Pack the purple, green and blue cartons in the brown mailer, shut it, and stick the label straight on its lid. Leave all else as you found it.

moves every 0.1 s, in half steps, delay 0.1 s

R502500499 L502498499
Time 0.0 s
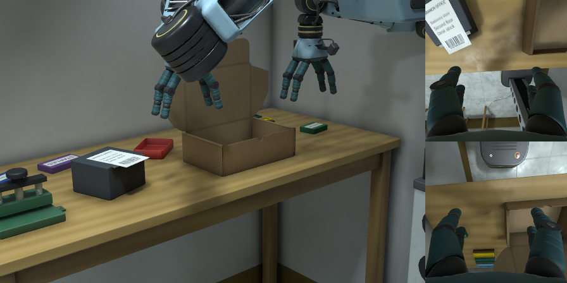C516 R557574618500600500417500444112t519434631i519566631m481566631r481434631e633530622 L484569561500600500582500557112t519566631i519434631m481434631r481566631e490527485

B498503500
B491509500
B482519500
R501496492 B473529500
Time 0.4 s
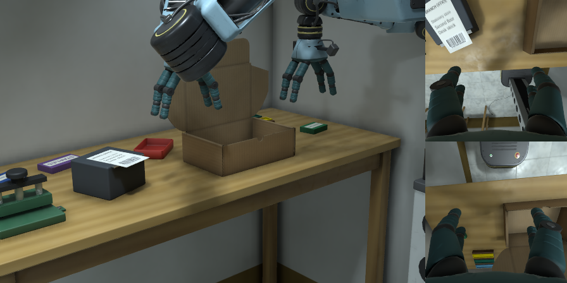C516 R557575616500600499417500444112t519434631i519566631m481566631r481434631e632530620 L484569559500600499582500557112t519566631i519434631m481434631r481566631e490527484

B466537500
B460543500
B457547500
B455549499
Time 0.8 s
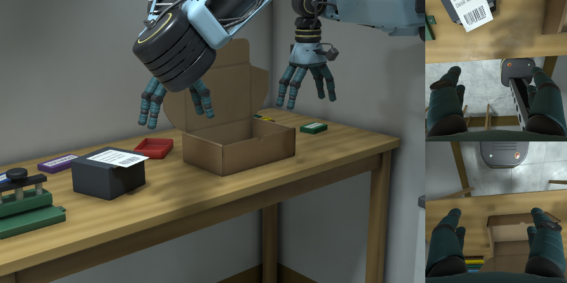C516 R552574593500600500417500443112t519434631i519566631m481566631r481434631e628530602 L479569536500600500582500557112t519566631i519434631m481434631r481566631e486527464

L501500502 B455548499
B457546500
B462542500
B467536500
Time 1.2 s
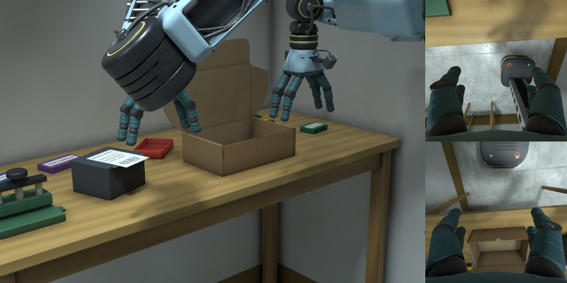C516 R546574567500600500417500444112t519434631i519566631m481566631r481434631e622530575 L473569510500600500583500556112t519566631i519434631m481434631r481566631e480527439

B474528500
B482519500
B492509500
hold
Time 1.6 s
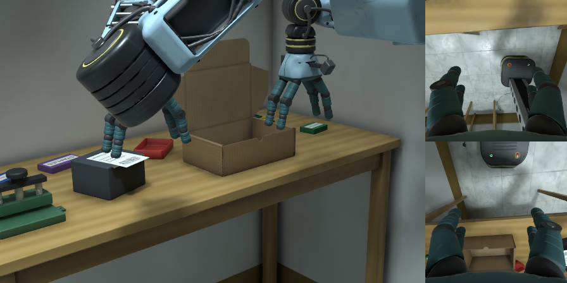C516 R543574553500600500417500444112t519434631i519566631m481566631r481434631e619530559 L470569496500600500583500556112t519566631i519434631m481434631r481566631e476527423

hold
hold
hold
hold
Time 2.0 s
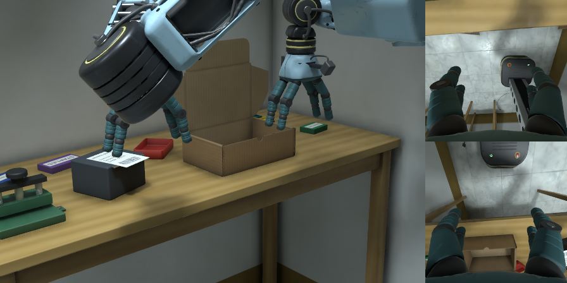C516 R543575555500600500417500444112t519434631i519566631m481566631r481434631e618530558 L470569498500600500583500556112t519566631i519434631m481434631r481566631e476527422

hold
hold
hold
hold
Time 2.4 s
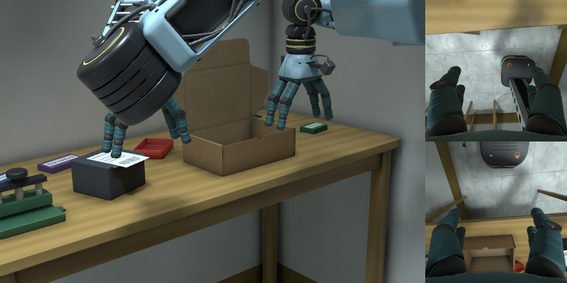C516 R543574554500600500417500444112t519434631i519566631m481566631r481434631e618530558 L470569497500600500583500556112t519566631i519434631m481434631r481566631e476527422

R502500496498498501500
R499502486494492505500
R493504472483484511500
R485504456471476521500
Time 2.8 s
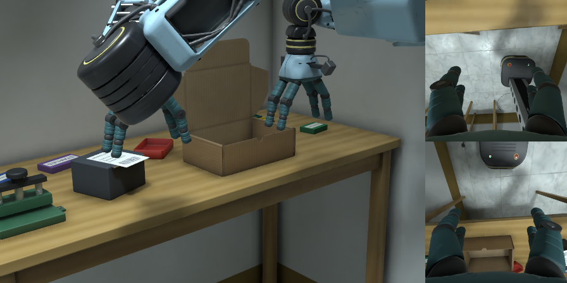C516 R542575553499600498419498442112t519434631i519566631m481566631r481434631e619530558 L470569497500600500583500556112t519566631i519434631m481434631r481566631e476527422

R477502439460466530500
R468492425450460543500e528512490
R461478416444456558500e535512490
R452456415442458575500e543512486
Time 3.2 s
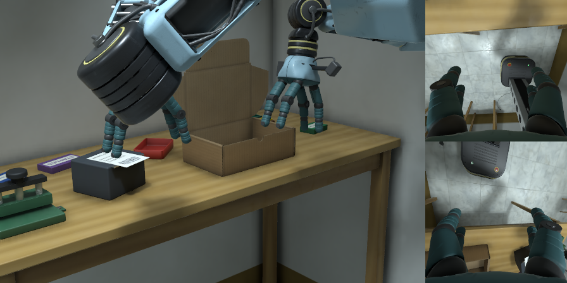C516 R537575541483595472435468431112t519434631i519566631m481566631r481434631e622532556 L470569497500600500583500556112t519566631i519434631m481434631r481566631e476527422

R446430423443466592500e548516480
R439402447447480607500e555514476
R438378483455500619500e558514474
R444366535466524623500e564512471
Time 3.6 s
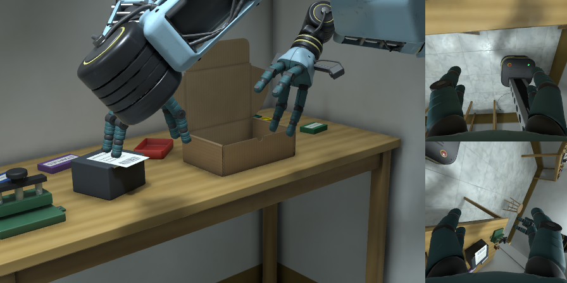C516 R526562528449561439480423440112t519434631i519566631m481566631r481434631e629534554 L470569497500600500583500556112t519566631i519434631m481434631r481566631e476527422

R456366592479552617500e567510469
R477384650492580602500e569506465
R504420700504604579500e571502463
R540470738512622547500e570498462
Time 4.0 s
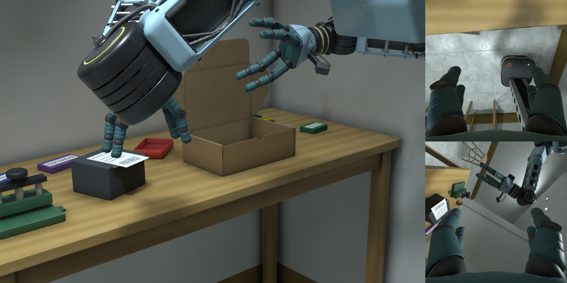C516 R518538545409505458519416448112t519434631i519566631m481566631r481434631e640536549 L470569497500600500583500556112t519566631i519434631m481434631r481566631e476527422

R579530757515632509500e568496463
R619590759510632468500e562492465
R653642741500622433500e550490475
R678674708480606411500e531490488
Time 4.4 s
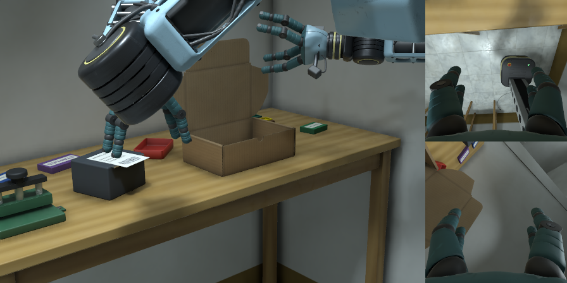C516 R531544591405502531478423440112t519434631i519566631m481566631r481434631e652534544 L470569497500600500583500556112t519566631i519434631m481434631r481566631e476527422

R686682664457590406500e510492502
R679670620437576412500e488494517
R661640581427566425500e470496529
R637608546420560439500e457496540
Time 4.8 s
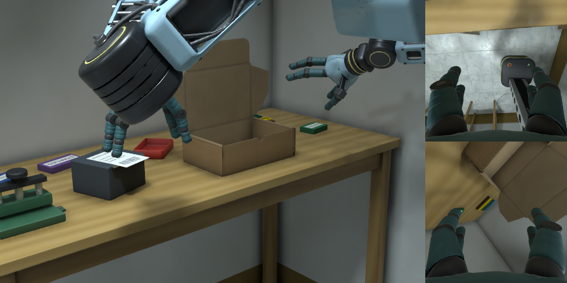C516 R563575620447556564420442485112t519434631i519566631m481566631r481434631e656532543 L470569497500600500583500556112t519566631i519434631m481434631r481566631e476527422

R611574516420554452500
R586544492421548463500
R565520476428540471500
R548502467434532476500
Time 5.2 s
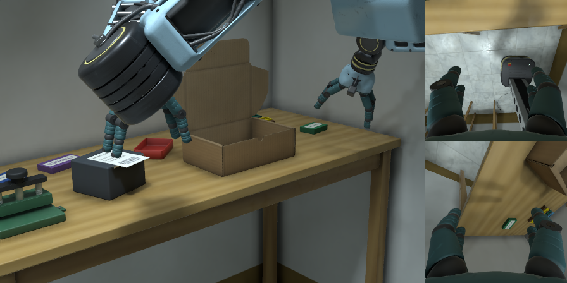C516 R582589623484591539410470533112t519434631i519566631m481566631r481434631e649531550 L470569497500600500583500556112t519566631i519434631m481434631r481566631e476527422

R535490464444524481500
R522484467453518486500
R513482472464514490500e473484524
R508486478474508493500
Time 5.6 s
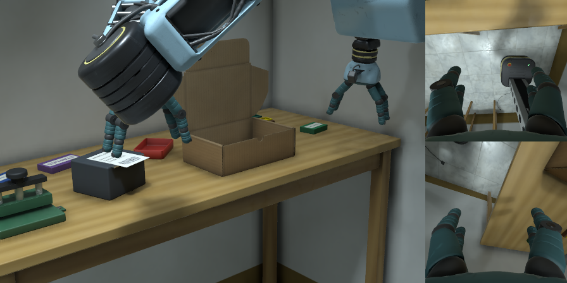C516 R588588616497600509414493551112t519434631i519566631m481566631r481434631e643529555 L470569497500600500583500556112t519566631i519434631m481434631r481566631e476527422

R506490488
hold
hold
hold
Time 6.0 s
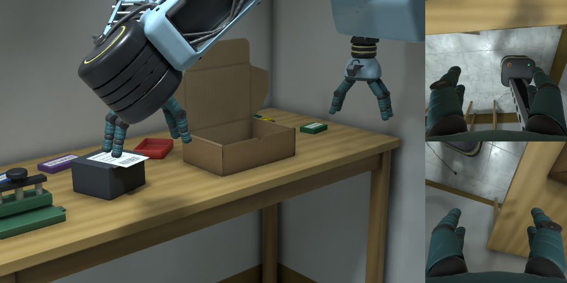C516 R589586614500600500415500553112t519434631i519566631m481566631r481434631e641527557 L470569497500600500583500556112t519566631i519434631m481434631r481566631e476527422

hold
hold
R502498496
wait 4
B502500499
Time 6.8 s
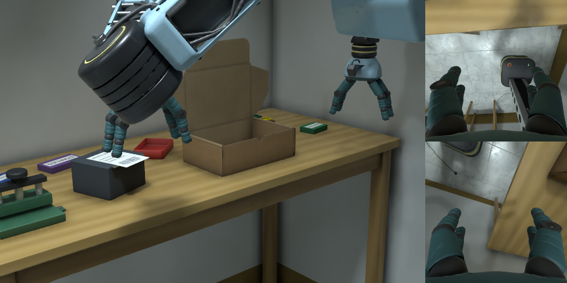C516 R589586614500600500415500553112t519434631i519566631m481566631r481434631e641528557 L470569497500600500583500556112t519566631i519434631m481434631r481566631e476527422

B507501498
B516502495
B525502492
B533503489
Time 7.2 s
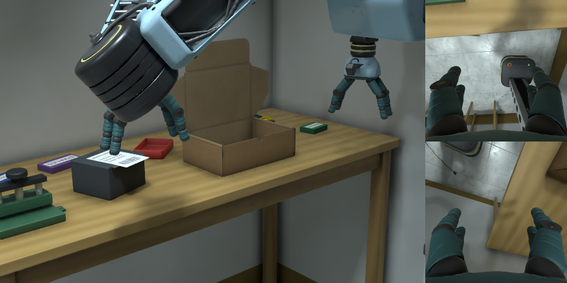C516 R588586616500600500416500554112t519434631i519566631m481566631r481434631e639527559 L468569500500600500583500556112t519566631i519434631m481434631r481566631e473527425

B540504487
B546505485
B551505483
B555505482
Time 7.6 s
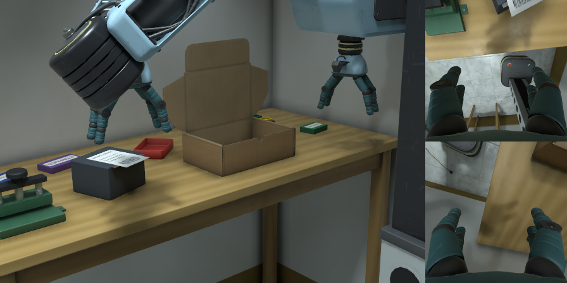C516 R583586630500600500418500557112t519434631i519566631m481566631r481434631e633528569 L458569519500600500585500552112t519566631i519434631m481434631r481566631e462527441

B558505481
B559505481
B559505480
B558505481
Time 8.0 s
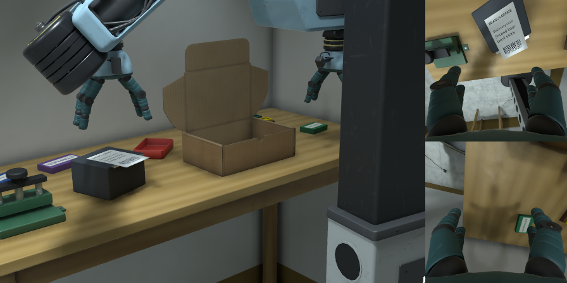C516 R577586649500600500421500562112t519434631i519566631m481566631r481434631e624528585 L447569545500600500588500548112t519566631i519434631m481434631r481566631e447527466

B556505481
B552505483
B547505485
B540504487
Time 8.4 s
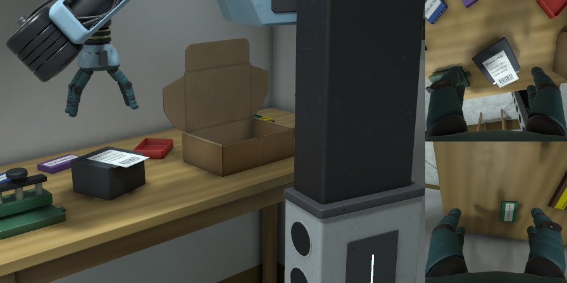C516 R573587666500600500425500566112t519434631i519566631m481566631r481434631e616527600 L437569569500600500590500543112t519566631i519434631m481434631r481566631e433527491

B533503489
B525502491
B517502494
B509501497
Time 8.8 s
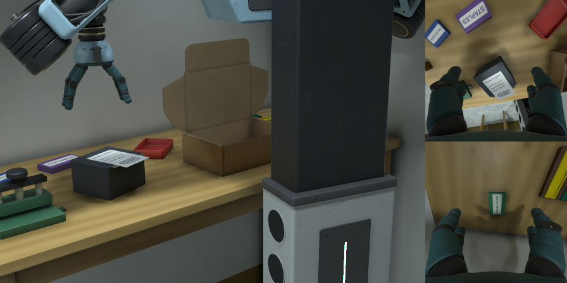C516 R571587676500600500427500568112t519434631i519566631m481566631r481434631e612527610 L432569584500600500592500540112t519566631i519434631m481434631r481566631e424527507

hold
hold
hold
hold
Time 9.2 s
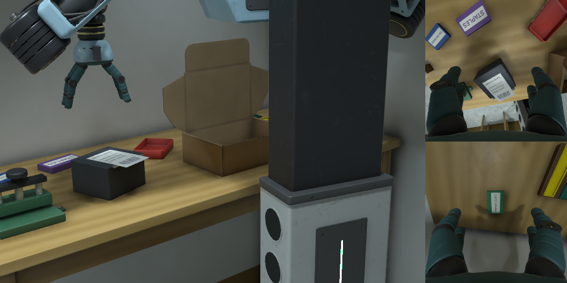C516 R571586677500600500427500568112t519434631i519566631m481566631r481434631e611527612 L432569584500600500592500540112t519566631i519434631m481434631r481566631e423527509

hold
R501510498t500508500i500492500m500492500r500508500 L491508508500510500500t500492500i500508500m500508500r500492500
R504520495t500512500i500488500m500488500r500512500 L480516514500524500500t500488500i500512500m500512500r500488500
R506528492500502500500t500511500i500489500m500489500r500511500 L462530526500542500500t500489500i500512500m500512500r500488500
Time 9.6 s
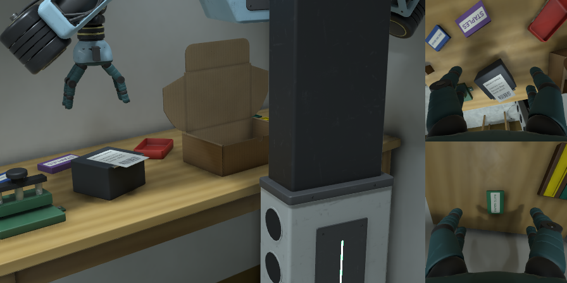C516 R571587677500600500427500568107t519439631i519562632m481562632r481438632e611528612 L431570585500600500593500537107t519561631i519438631m481438631r481562631e423527510

R505526494t500511500i500489500m500489500r500511500 L449540535500558500500t500489500i500511500m500511500r500489500
R504518495t500511500i500489500m500489500r500511500 L438550545502568501500t500498500i500503500m500503500r500497500
Rt500502500i500497500m500497500r500503500 L433554551502574501500t500489501i500517501m500517501r500483501
Rt500510500i500483500m500483500r500517500 L432554552503578500500t500496500i500504500m500504500r500496500
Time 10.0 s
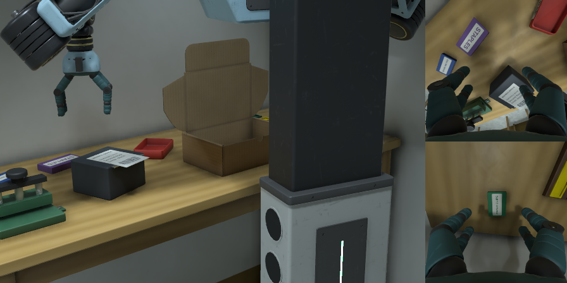C516 R572591677500600500427500569079t519453631i519548632m481548632r481452632e611529611 L422577592500600499600500504086t519551631i519449631m481449631r481551631e422526515

Rt500503500i500496500m500496500r500504500 L430554551503578500500i500502499m500502499r500498499
Rm500498499r500502499 L433552548502576501500t500492499i500512499m500512499r500488499
Ri500503499 L440548543502568501500t500501499i500499499m500499499r500501499
L453538536502554501500
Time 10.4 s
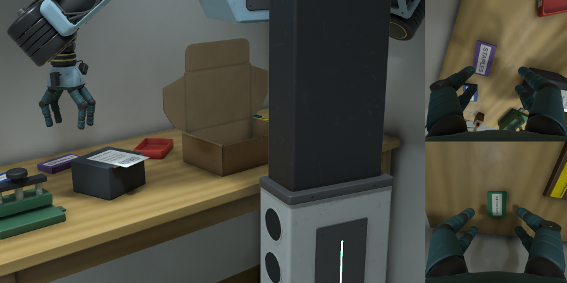C516 R572592677500600500427500569070t519457631i519543632m481543631r481457631e611529611 L410587601501600499591499459067t519542631i519459631m481459631r481541631e422526525

L465526526502540501500
L481514513503524503500
hold
hold
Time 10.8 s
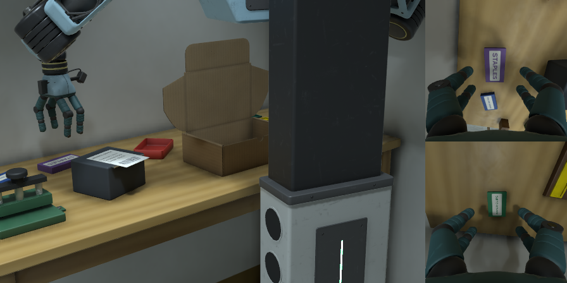C516 R572592677500600500427500569071t519456631i519544631m481544631r481456631e611529611 L404591606500600499579499439076t519547631i519454631m481454631r481546631e423526532

hold
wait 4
L503498497
hold
hold
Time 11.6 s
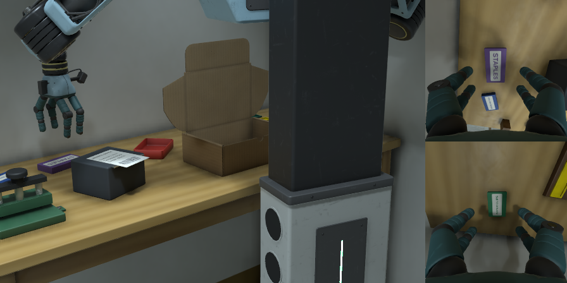C516 R572592677500600500427500569071t519456631i519544631m481544631r481456631e611529611 L404591606500600500579500439077t519547631i519454631m481454631r481546631e423526532

hold
R498514499 L498512496
R497530497 L495530496
R494554498500498500500 L492554494500498500500
R494570498 L492570494
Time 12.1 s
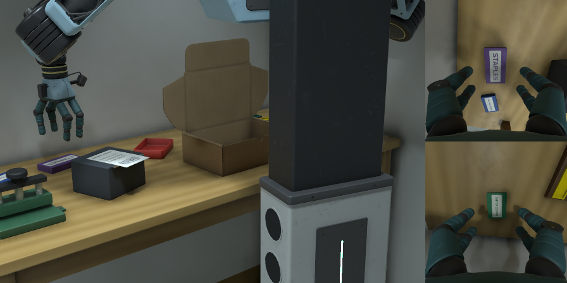C516 R571595677500600500427500569071t519456631i519544631m481544631r481456631e610529611 L404595605500600500579500439077t519547631i519454631m481454631r481546631e423526532

R494578498 L492578494
R497574497 L495576496
R500562497 L498562496
R500546497 L501546498
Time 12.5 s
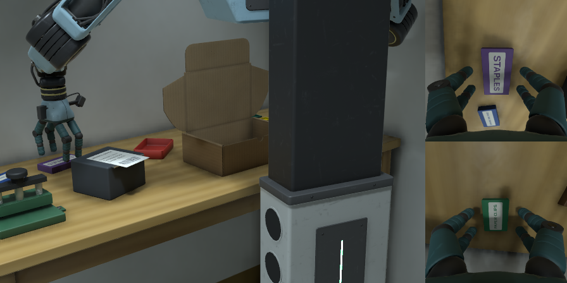C516 R570608677500600499427500568071t519456631i519544631m481544631r481456631e605532611 L402608605500600500580500440077t519547631i519454631m481454631r481546631e427529535

R501526498 L500526497
hold
R501500498
hold
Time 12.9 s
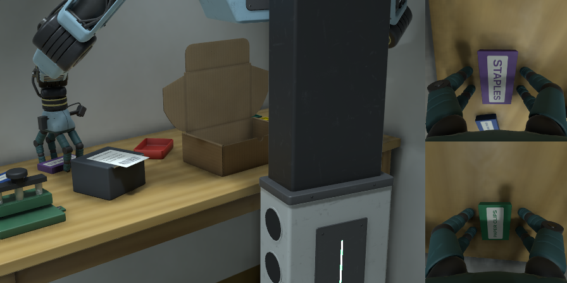C516 R570613677500600500427500568071t519456631i519544631m481544631r481456631e602533611 L402613605500600500580500440077t519547631i519454631m481454631r481546631e429531538

hold
Rt500511499i500488500m500488500r500512500 Lt500487500i500513500m500513500r500487500
hold
Rt500512500i500488500m500488500r500512500 Lt500487500i500512500m500512500r500488500
Rt500501500i500498500m500498500r500502500 Lt500498500i500504500m500504500r500496500
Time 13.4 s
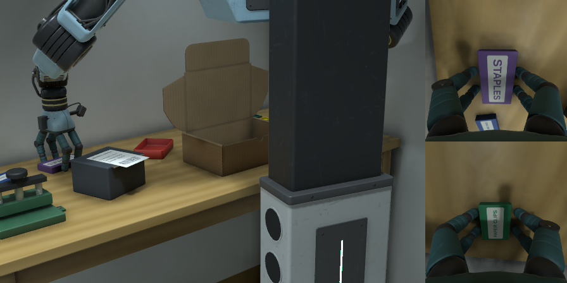C516 R570613677500600500427500568053t519466631i519535631m481535631r481465631e602533611 L402613605500600500580500440056t519536631i519464631m481464631r481536631e429531537

Rt500505500i500492499m500493499r500507499 Lt500495499i500508499m500508499r500491499
Rt500508499i500487498m500488498r500512498 Lt500492499i500514498m500513498r500487498
Rt500510498i500486497m500486497r500514497 Lt500491499m500513498r500486498
Rm500487498 Lr500487498
hold
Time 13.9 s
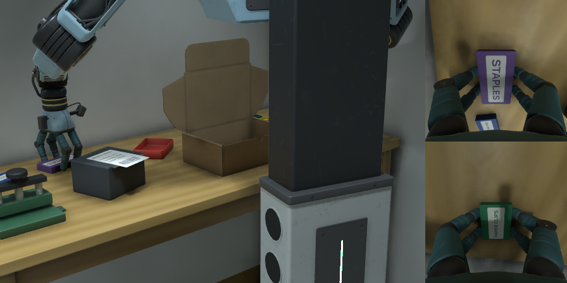C516 R570613677500600500427500568045t519469631i519531631m481531631r481469631e602533611 L402613605500600500580500440051t519533631i519466631m481467631r481534631e429531537

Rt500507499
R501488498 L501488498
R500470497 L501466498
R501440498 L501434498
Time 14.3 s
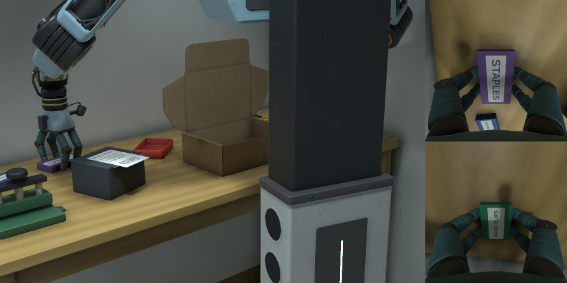C516 R570612677500600500427500568045t519470631i519531631m481531631r481469631e602533611 L402612605500600500580500440051t519533631i519466631m481467631r481534631e429531537

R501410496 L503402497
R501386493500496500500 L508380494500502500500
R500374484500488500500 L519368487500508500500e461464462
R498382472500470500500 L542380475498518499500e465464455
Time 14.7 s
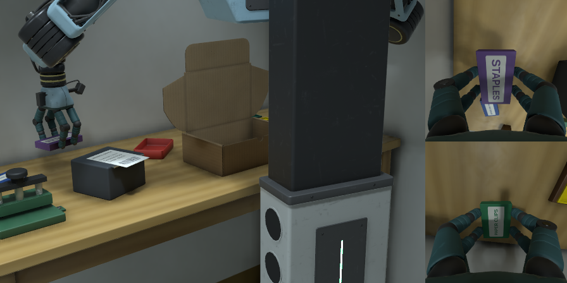C516 R570596676500600501426500567045t519469631i519531631m481531631r481469631e608531610 L403595604499600500579501439051t519533631i519466631m481467631r481534631e424528532

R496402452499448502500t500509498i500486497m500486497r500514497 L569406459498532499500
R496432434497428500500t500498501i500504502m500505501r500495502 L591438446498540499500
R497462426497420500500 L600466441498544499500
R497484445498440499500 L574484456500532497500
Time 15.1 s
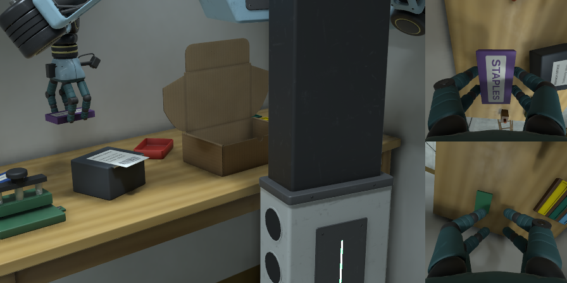C516 R569580668500600501409500541030t519475630i519522629m481522630r481478629e617526609 L415580598499600500567501426051t519533631i519466631m481467631r481534631e419522522

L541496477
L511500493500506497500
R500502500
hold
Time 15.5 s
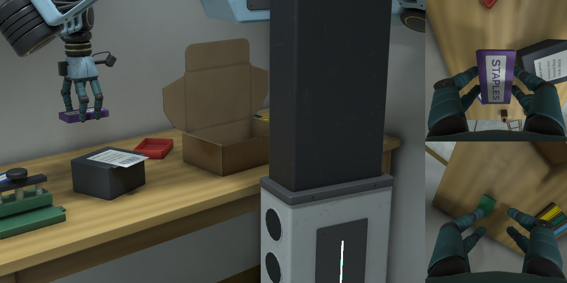C516 R569579663500600501403500522037t519473631i519526631m481527631r481473631e622524607 L422579594500600500558501419051t519533631i519466631m481466631r481534631e418521517

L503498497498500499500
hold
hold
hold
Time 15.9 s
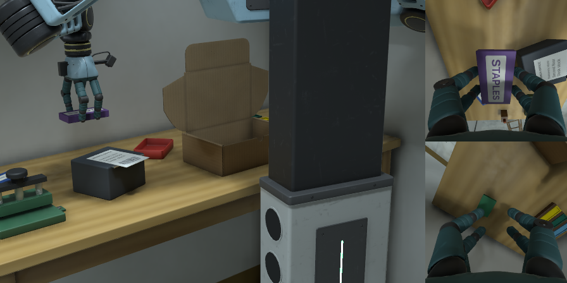C516 R569579663500600500403500522037t519473631i519526631m481527631r481473631e622524607 L422579594500600500558500419051t519533631i519466631m481466631r481534631e418521517

R506504500500506500500t500497500i500503500m500503500r500497500 L516498493500508500500
R512510502500516500500t500485500i500515500m500515500r500486500 L537498484500516500500
R521520503500528500500t500484500i500517500m500516500r500484500 L567496473500528500500
R527528505500536500500i500513500 L588494467500536500500
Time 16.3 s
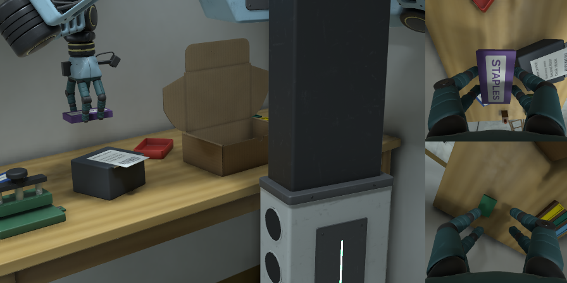C516 R570581664500600500404500528053t519464631i519534631m481534631r481466631e622524607 L425579592500600500554500416051t519533631i519466631m481466631r481534631e418521516

R530534505500542500500m500506500 L603494462500542500500
R532534506500544500500 L610494460500546500500
R532534506502544501500 L612496458501546498500
R530532505502542501500 L614496458500548497500
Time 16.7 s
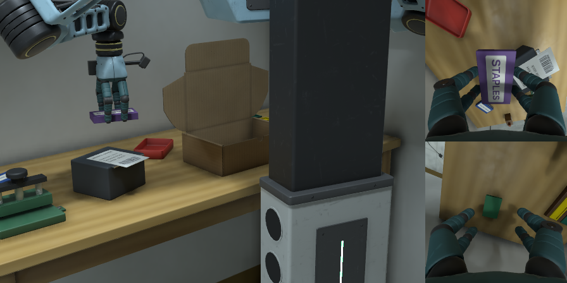C516 R575586665500600500414500551070t519457631i519543631m481543631r481457631e622526605 L443578586499600500531500405051t519533631i519466631m481467631r481534631e418521514

R526526504500534500500 L613496457500548497500
R519518503501524498500 L613496460498548499500
R512510502501514498500 L610496463500546500500
L608496471500546500500
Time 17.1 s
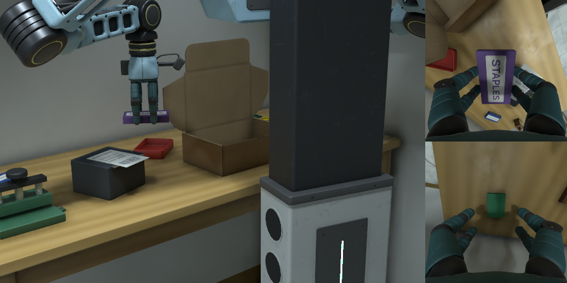C516 R579591666500600500425500566070t519457631i519543631m481543631r481457631e622527603 L462578579500600500502500400051t519533631i519466631m481467631r481534631e421525514

L602500485498546499500
R500498497 L598502502498548499500
L591506522498548499500
L584510540501548498500
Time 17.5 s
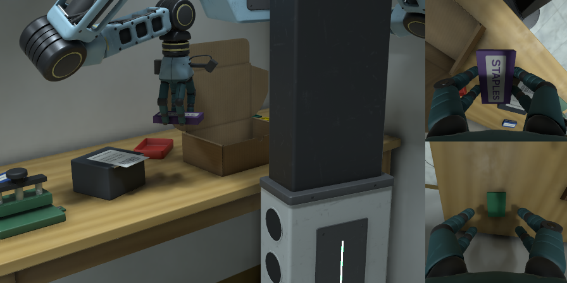C516 R580591666500600500426500568070t519457631i519543631m481543631r481457631e622527603 L480578577499600500474500403051t519533631i519466631m481466631r481534631e427532521

L577514560501546498500
L572516576501546498500
L567518588501546498500
L566518593501548498500
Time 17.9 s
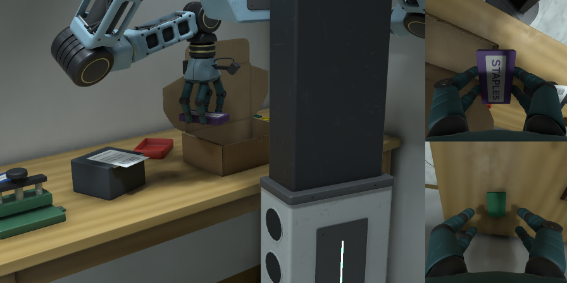C516 R580591666500600500426500568070t519457631i519543631m481543631r481457631e623527603 L494581588499600500448499414051t519533631i519466631m481466631r481534631e437538536

L563518590501546498500
L558516586501542498500
L547512569501534498500
L534508550501526498500
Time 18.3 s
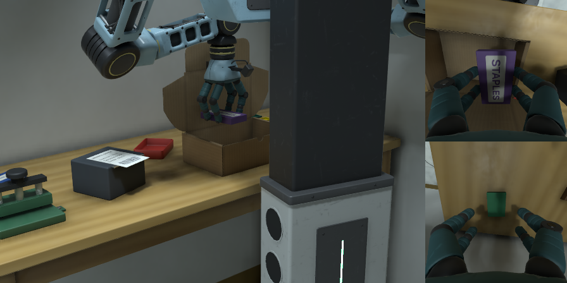C516 R580591666500600500426500568070t519457631i519543631m481543631r481457631e623527603 L505584604499600499427499432051t519533631i519466631m481466631r481534631e448537552

L518504526
hold
L500500500
hold
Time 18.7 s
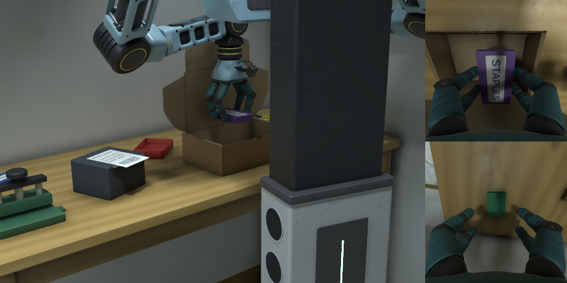C516 R580591666500600500426500568070t519457631i519543631m481543631r481457631e623527603 L508585609500600499421499438051t519533631i519466631m481466631r481534631e452536557

L498500499503500500500
hold
hold
L498498496
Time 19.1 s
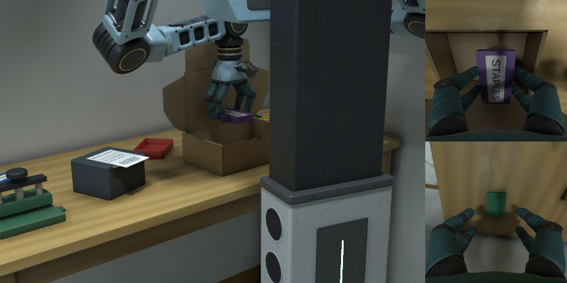C516 R580591666500600500426500568070t519457631i519543631m481543631r481457631e623527603 L508585610500600501421500438051t519533631i519466631m481466631r481534631e452536557

hold
R497498497
R497496497
hold
R498498496
hold
L500498497
hold
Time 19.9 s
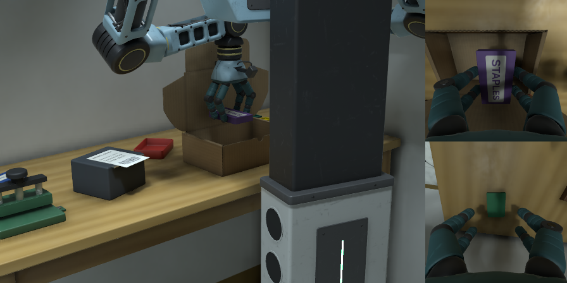C516 R579591666500600500426500568070t519457631i519543631m481543631r481457631e623527603 L508585609500600501421500438051t519533631i519466631m481466631r481534631e452536557

R500506497
R500520497
R498540496
R497562495
R497574495
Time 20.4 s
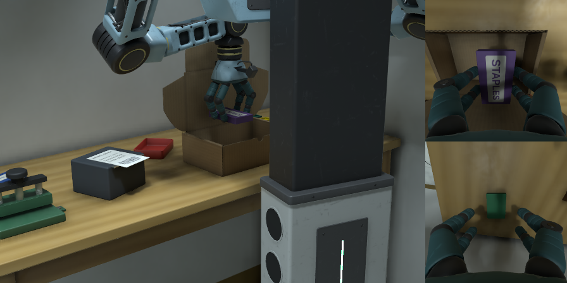C516 R580594666500600500426500568070t519457631i519543631m481543631r481457631e622528603 L508585609500600501421500438051t519533631i519466631m481466631r481534631e452536557

R498578496
R498570496
R498556496
R500536497
